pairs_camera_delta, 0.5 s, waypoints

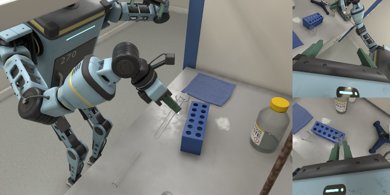R 83 26 730, 64 57 51, 28 44 -85, 15. L -1 -349 1014, -17 89 -43, -94 -28 -21, 110. Camera 672, -1 -79 -62

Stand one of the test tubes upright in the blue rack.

R: position x=+45 y=-30 z=+16 rotation rx=+12.0 ry=+29.8 rz=-13.0 grip=-15 | L: position x=+0 y=+0 z=+0
